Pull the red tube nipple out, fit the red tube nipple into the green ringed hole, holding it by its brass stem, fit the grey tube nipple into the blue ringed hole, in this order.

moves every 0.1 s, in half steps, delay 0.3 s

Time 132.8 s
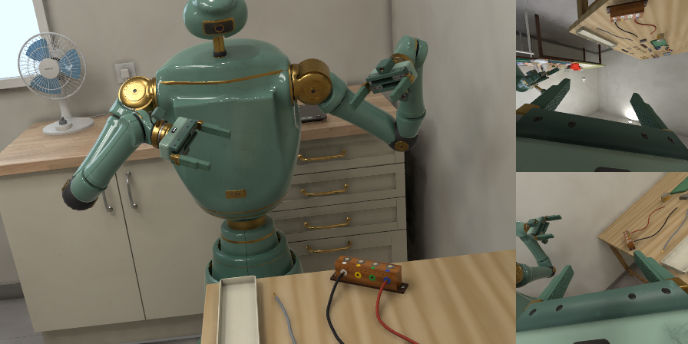C520 R465611592591525468461533414110e363643632 L556595604441534427569474432110e588642675

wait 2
L496498499500502502500
L492494497499504506500
L489490492497506510500e499502494
L485486490496508514500e499502492
R500498502 L480482487497510518500e500502488
L476476484497514522500e498502484
L472472482496516528500e497504481
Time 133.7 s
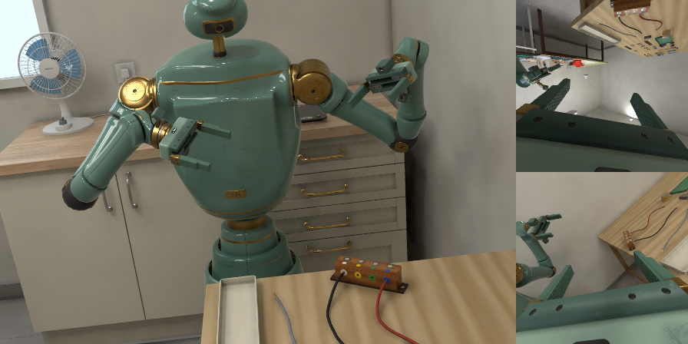C520 R465611592591526468461533414110e363644632 L555594602437531428568476430110e588642674

L471468479495516534500e495506479
L469462477496518538500e496508475
L470456473500520542500e494506471
L472452471503520549500e495506469
L477448468506520554500e493506469
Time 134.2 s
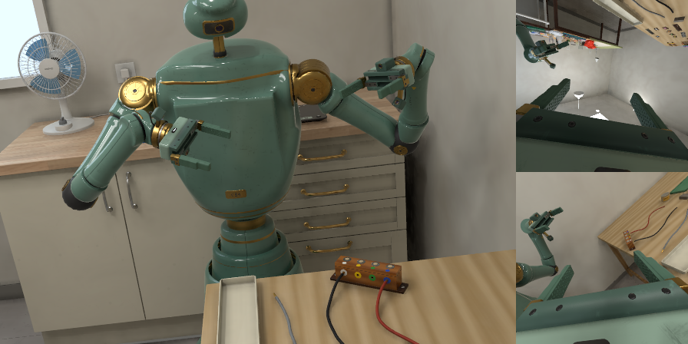C520 R465611592591526468461533414110e363644632 L547586597422509439561492421110e587643669

L482446461509520560500e491506464
L489444452512520565500e491506464
L497450443520520568500e490506462
L503456430528520571500e490504460
L507466414535518574500e488502460
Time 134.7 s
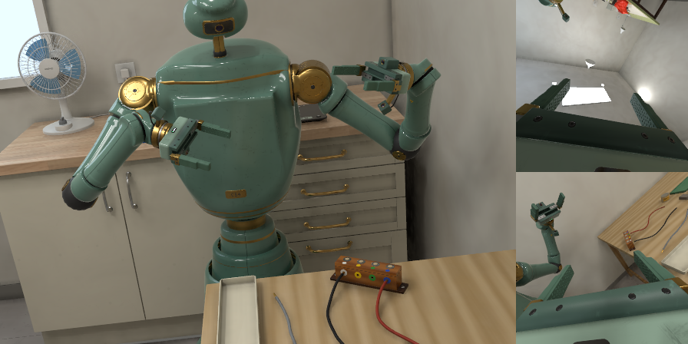C520 R465611592591526468461533414110e363644632 L541573587416472454541523412110e586644660

L512482397545516576500e488500458
L514506381554514573500e488500458
L510534366562512572500e488498458
L506560355568508569500e486496457
L502580355571502565500e482496457
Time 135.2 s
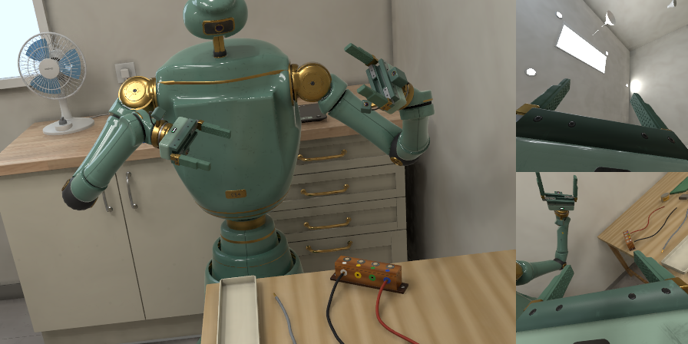C520 R465611592591526468460533414110e363643632 L543566566435441452503562421110e584643651

L502580367566492559500
L501560385553482550500
L500532405542474545500
L494510420534470542500e428514428
L482498435532470539500
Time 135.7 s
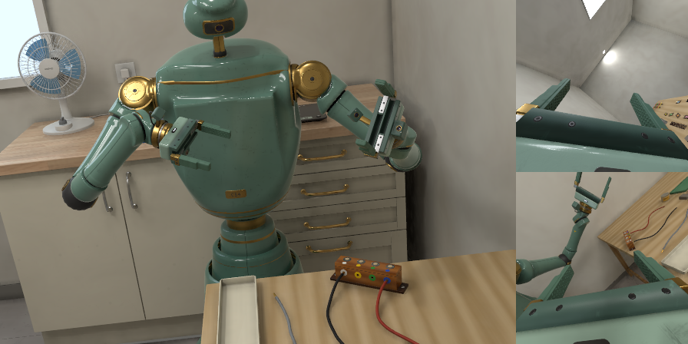C520 R465611592591526468460533414110e363643632 L544582531468448421457583464110e580643639

L468492445533474537500
L454494455535480536500e408486423
L442508459540488540500e411476430
L435548460552500556500e422476444
L439596462560516572500e447484466
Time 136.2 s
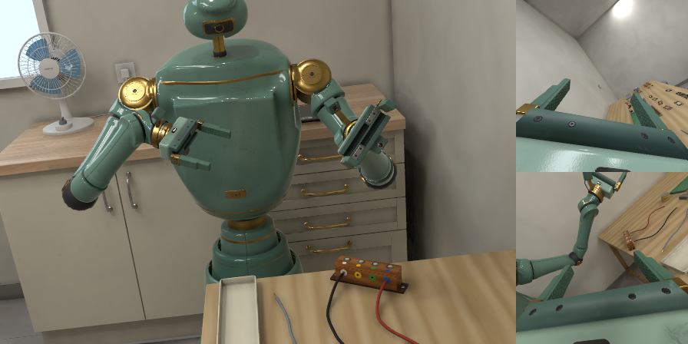C520 R465611592591526468461533414110e363643632 L538584511506473404433571476110e556644616

L448628472563524580500e476494486
L451632487561526580500e494498497
L441618501561526578500e500496498
L413600511563528568500e500484488
L379580514565530550500e497458467
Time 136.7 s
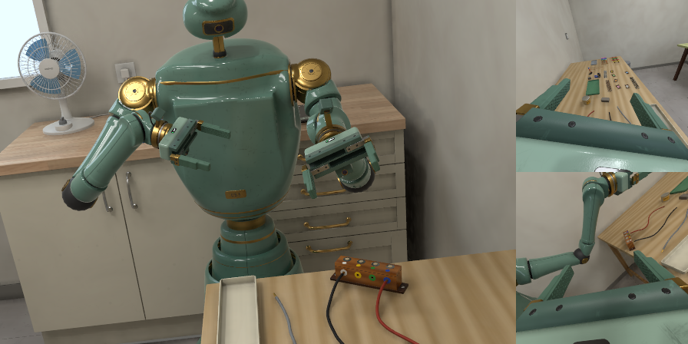C520 R465611592591526468461533414110e363643632 L523609502493525403403521512110e545641609

L366560514563528526500e493428450
L388544515556522502500e490410446
L427534515550514489500e491404450
L467528515547504485500e492406458
L500522510543494482500e493408467
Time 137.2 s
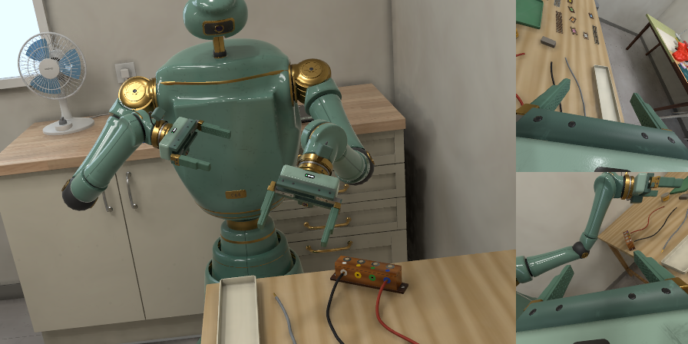C520 R465611592591525468461533414110e363643632 L495629505460563433408473529110e543629600

L527512508538486479500e494410475
L549504507534482479500e495414481
L567502512532482473500e492422489
L579510524532492464500e489434490
L583516537533506454500e485450494
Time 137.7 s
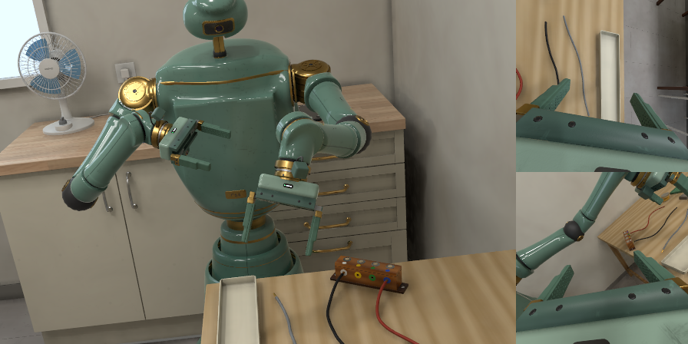C520 R465611592591525468461533414110e364644632 L495634507473586457404478516110e541610593

L584516545534516450500e481462495
L578510546533522452500e478474497
L572502543533524458500e480478497
L565498538530522462500e480484499
L560490533527520466500e482486499
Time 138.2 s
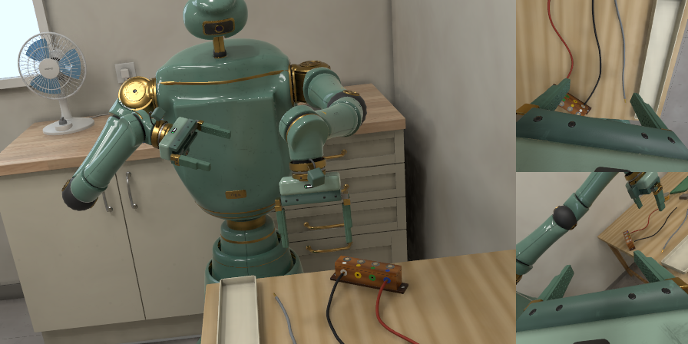C520 R465611592591525468461533414110e363643632 L517637516510598486402513516110e538594591

L552486530525518471500e484488498
L547482525522516475500e486490498
L539482520519514479500e486492500
L532484515517510482500e486492500
L526486512512508486500e490494499
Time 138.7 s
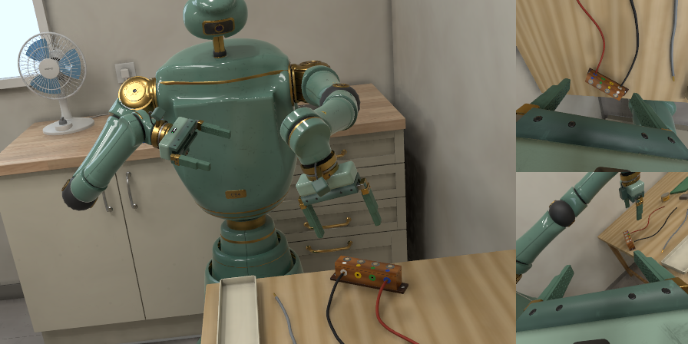C520 R465611592591525468461533414110e363643632 L531635524534594503412531535110e536591590

L519488509510506489500
L513490506507504493500
L505496505
hold
hold
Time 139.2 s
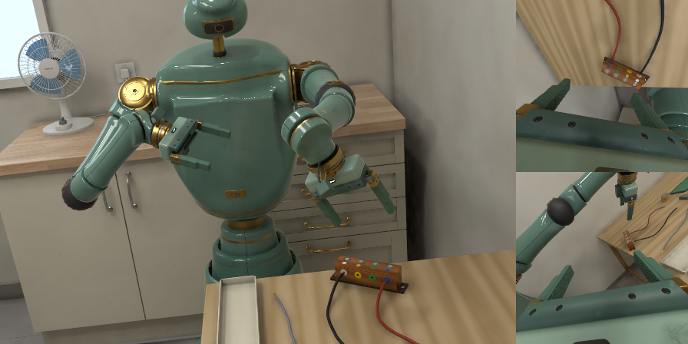C520 R465611592591525468461533414110e363643632 L538631527547588512419537546110e533589590

hold
hold
hold
L500498502
hold
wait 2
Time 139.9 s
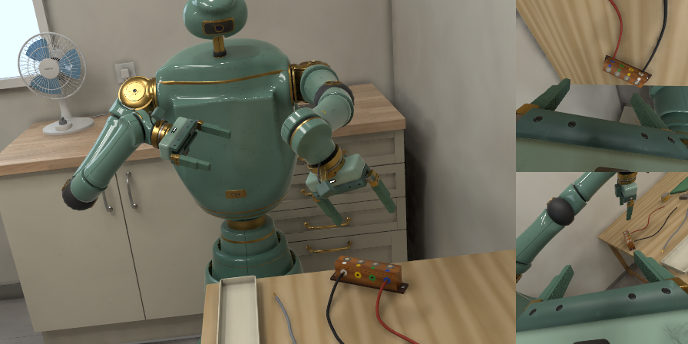C520 R465611592591525468461533414110e363643632 L539631527548587512420537547110e532589590

R500504500 L500504500
R500516500e497514495 L500518500e513520496
R500534498e496532489 L500536500e526540490
R500548498502500500500e496546487 L502552498e532552487
R500554498e495552495 L500556498502500500500e530546486
R500550502e495550493 L500548502e528538488
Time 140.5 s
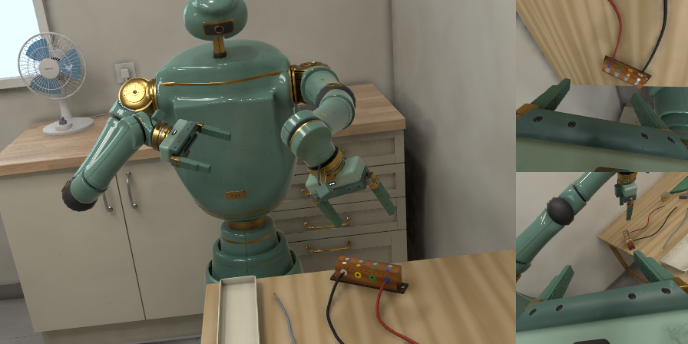C520 R465614592591526468460533414110e363647632 L539635528548587512420537547110e535593589

R500544502e498548488 L500540502e528530488
R500544498e500548486 L500538502e528522488
R501546494502500500500e500550486 L502536502e528516490
R499538494504500499500e501544478 L501522504e526506492
Re502524484 L499506504498500502500e517494496
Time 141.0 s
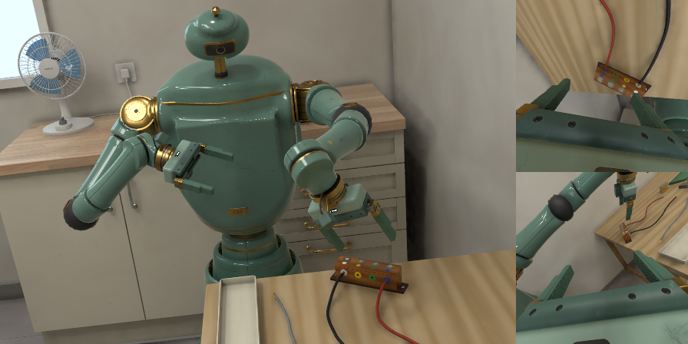C520 R465628591591526468460534415110e362660629 L539648527548587512420537547110e543603586

R500504500
hold
hold
L500502500
R500500500 L500502498
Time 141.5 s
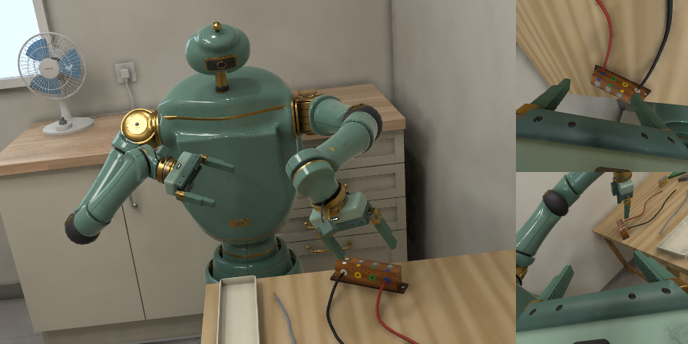C520 R465633590591526469461536415110e362666626 L539650527547587511420537547110e546602585

L504502486
L504508470
R500500500 L505512464502498498500
L507510469
L505504481
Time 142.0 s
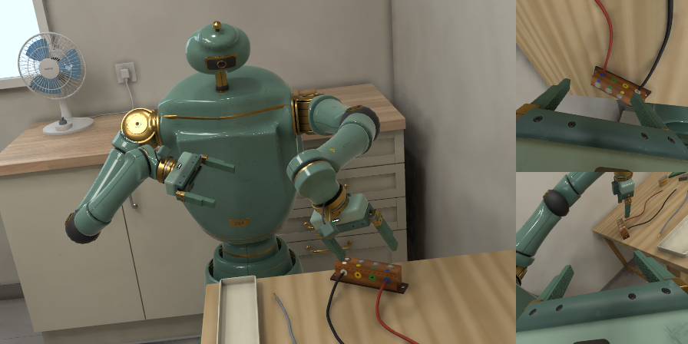C520 R465633590591526469461536415110e362666627 L539651525547587512420537547110e545603585

hold
hold
hold
hold
L505518507500500500460
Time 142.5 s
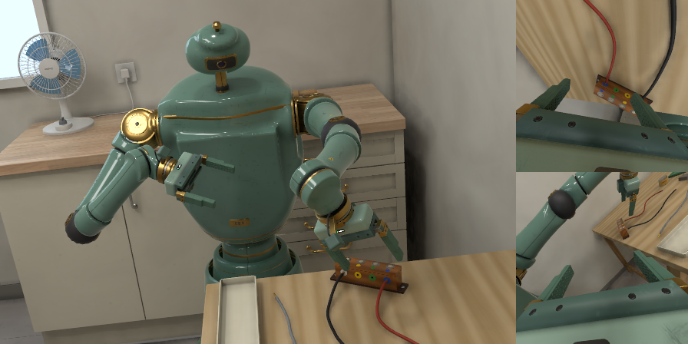C520 R465633590591526469461536415110e362666627 L540653520548587513420537547110e534608582

L510536514500500500460
L514546516500500500460
L514546516500500500460
L514542514500500500465
L514538514
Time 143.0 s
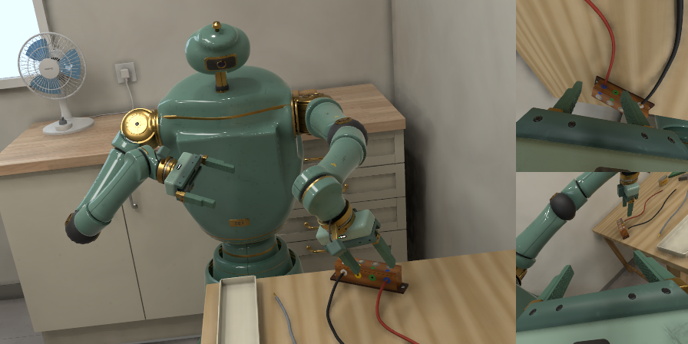C520 R465633590591526469461536415110e362666627 L541658521548587513420537547065e538609583

L517530511
L517526511
L513520508
L509514505
L506506503
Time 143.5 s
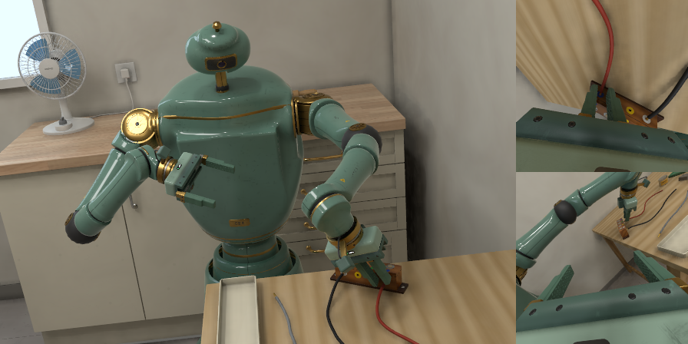C520 R465633590591526469461536415110e362666627 L545668524548587513420537547017e546614584

hold
hold
L500500502500500500483
hold
hold
hold
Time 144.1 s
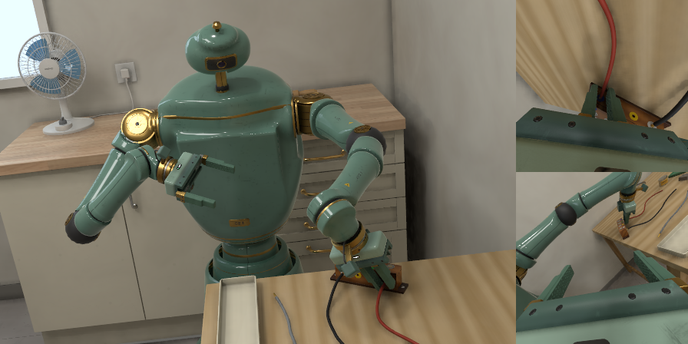C520 R465633590591526469461536415110e362666627 L547671525548587513420537547016e548615585

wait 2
L496498497
L493498495
L490498488
L489500482498500502500
L485500476
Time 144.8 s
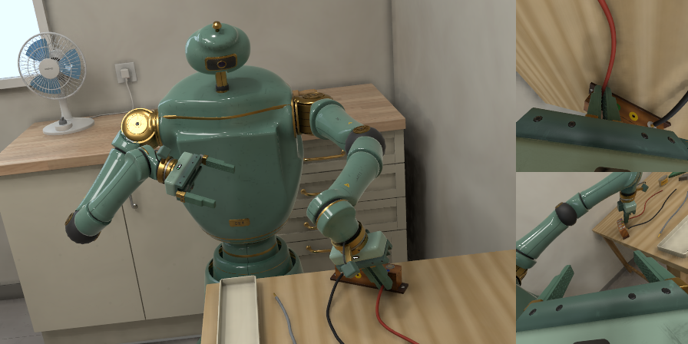C520 R465633590591526469461536415110e362666627 L547671525548587513420537547005e547616585

L483500479
L468498499
L457498518
L468496525
L486498524
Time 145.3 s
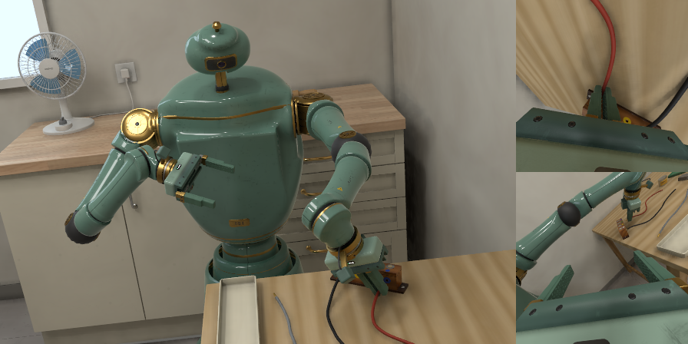C520 R465633590591526469461536415110e362666627 L542671521547587513419537546005e539617583

L500498516502500500500
hold
hold
hold
hold
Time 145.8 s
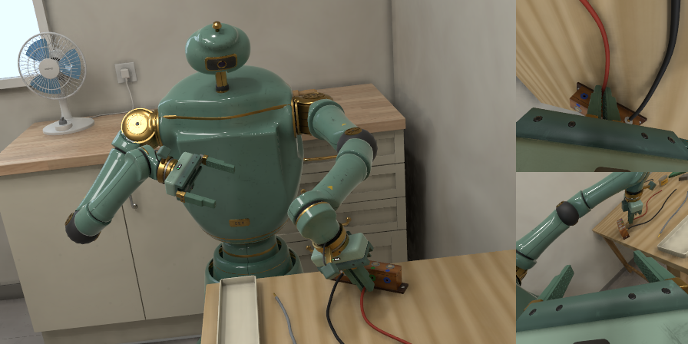C520 R465633590591526469461536415110e362666627 L538671525548587513420537547005e543616583

L503500505
L505498509
L506498511
L504498511
L507500509
L507498507
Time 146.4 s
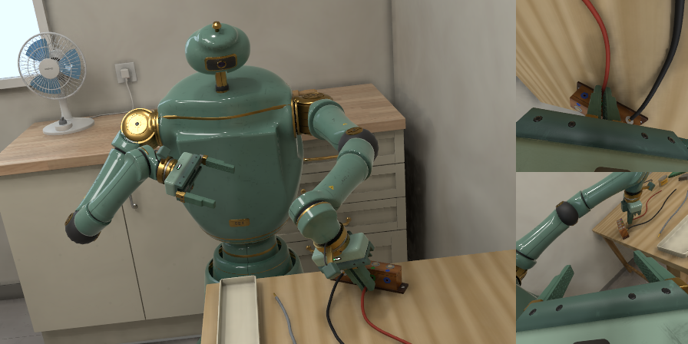C520 R465633590591526469461536415110e362666627 L538671526548587513420537547005e544615584

hold
hold
hold
L505500505
L509500509
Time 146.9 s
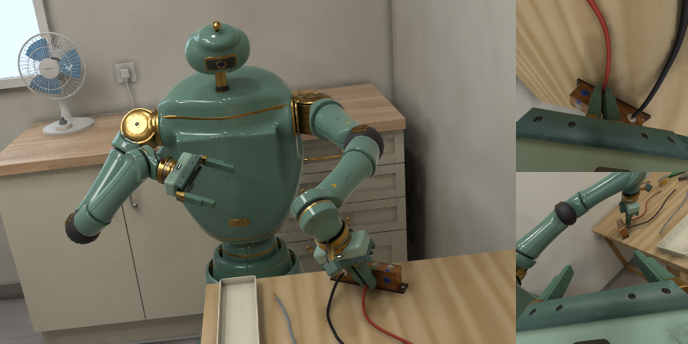C520 R465633590591526469461536415110e362666627 L539671528547587513420537547005e547615584

L511500510
L512500512
L512500512
L514500514
hold
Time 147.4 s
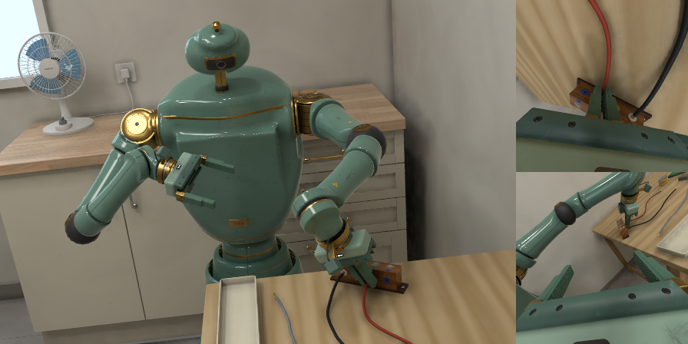C520 R465633590591526469461536415110e362666627 L540671529547587512420537547005e549614585

hold
hold
L505500505
L502498502
L498498500
L498498500
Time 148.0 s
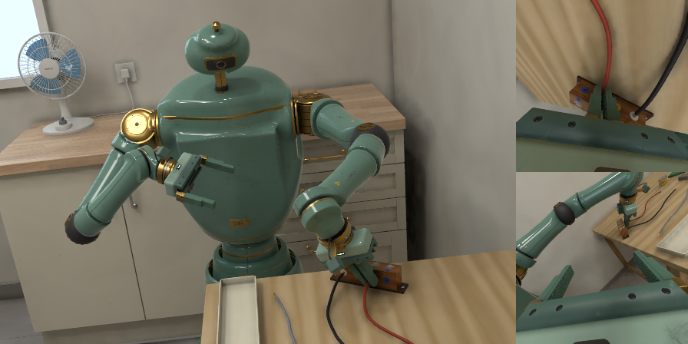C520 R465633590591526469461536415110e362666627 L540671529547587512420537547005e550614585

hold
R499500496500498500500
hold
hold
hold
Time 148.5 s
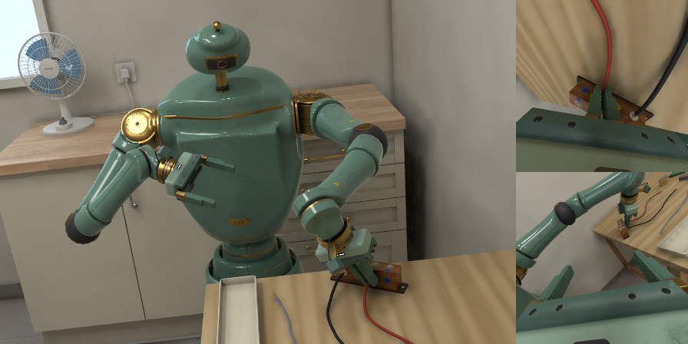C520 R465633590591526469461536415110e362666627 L540671529548587513420537547005e549614585

L498498500500500500510
R501498506500502500500 L498494500
L488478496
L477462494
R500500502 L464458495497494504500
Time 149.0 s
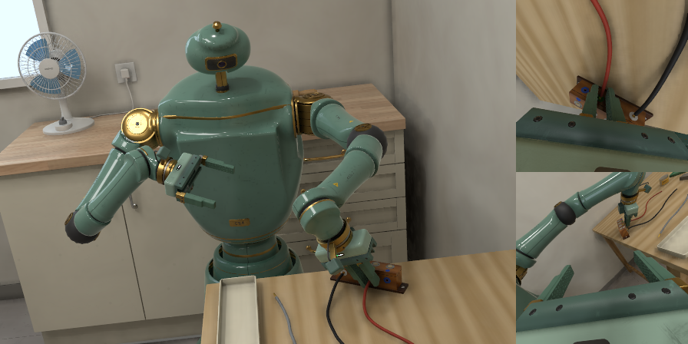C520 R465633589592526469461536415110e362665627 L540671529548587513420537547015e549614585

L458466498495488507500
L451480501492480511500
L447490504488474514500
L445496506487470516500
L445496506487468516503
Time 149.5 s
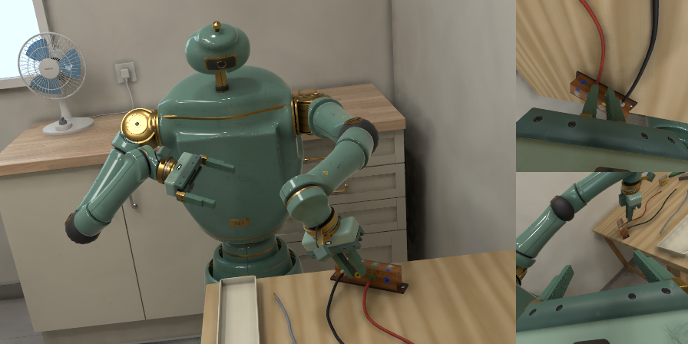C520 R465633590591526469461536415110e362666627 L532663528544589513416535541015e544610584

L443496505487468516500
L441496505487470518500
L443496505489470519500
L445496504489470519500
L443496503487470518500
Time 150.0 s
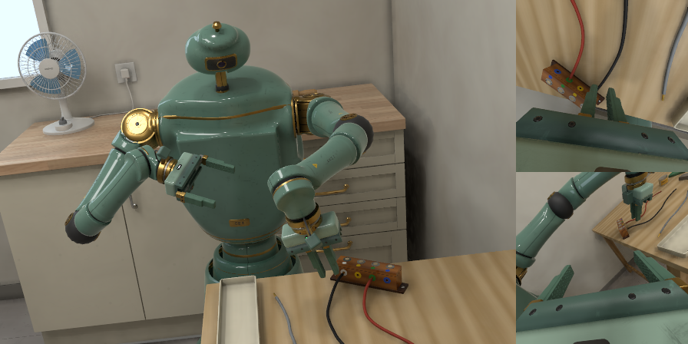C520 R465633590591526469461536415110e362666627 L516662529525596512403524510018e541607583

L443496503487470516500
L445496506487468516500
L445498504487470516500
L453506503490478515500
L459516502494486511500
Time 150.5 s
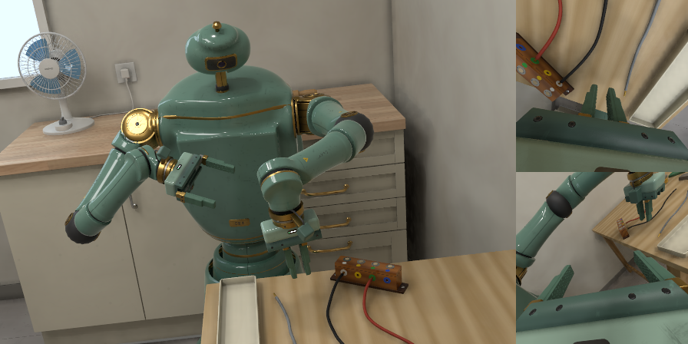C520 R465633590591526469461536415110e362666627 L501661530508600505402509481018e541606584

L469528503497492506500
L477534503
L488524502
L496508501
hold
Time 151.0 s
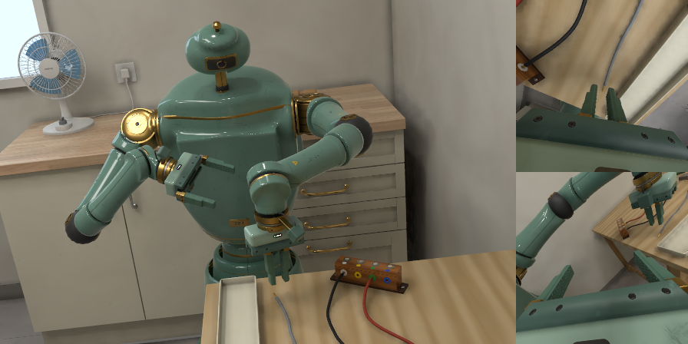C520 R465633590591526469461536415110e362666627 L491667530500600501405500468018e540609583

hold
hold
L500514498
L498528498
L498530498
L500524500
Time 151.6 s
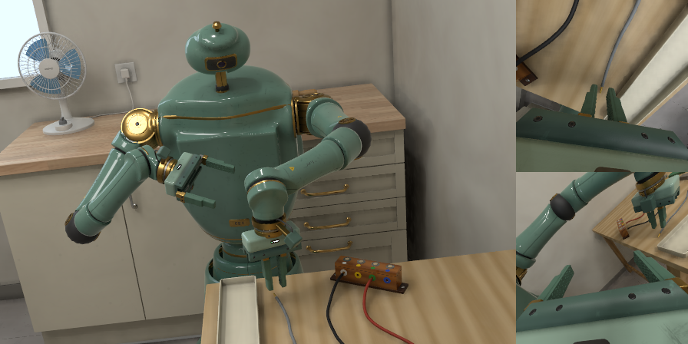C520 R465633590591526469461536415110e362666627 L491668530500600500405500469018e540609583

L500516502
L500512502
L500510500
L500510500
hold
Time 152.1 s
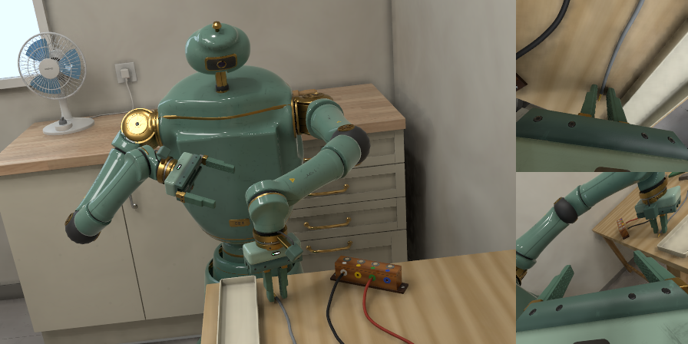C520 R465633590591526469461536415110e362666627 L491675529500600501405500469018e539613583

hold
hold
R500498500
L500502502500500500482
hold
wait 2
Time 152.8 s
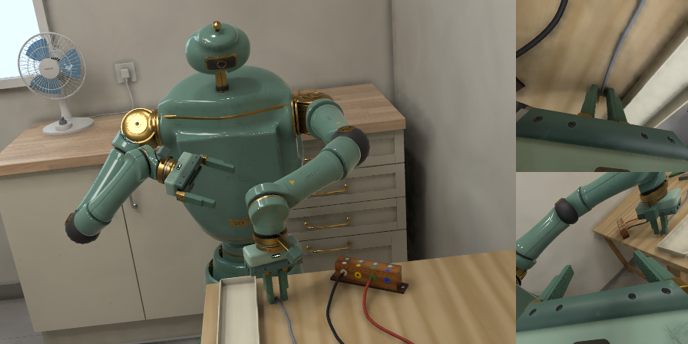C520 R465633590591526469461536415110e362666627 L491676529500600500405500469018e538614583

hold
hold
L506474499500506498500
L517446494501512496500
L534428491499520492500
L548434487500526490500
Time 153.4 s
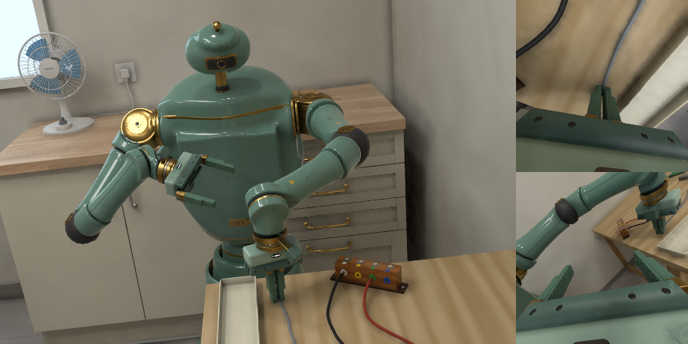C520 R465633590591526469461536415110e362666627 L491676529501600500405501469005e539614583

L563458483498530488500
L572482481498534486500e521488505
L576496479498536484500
L578500479498536484500
L578504479496534483500
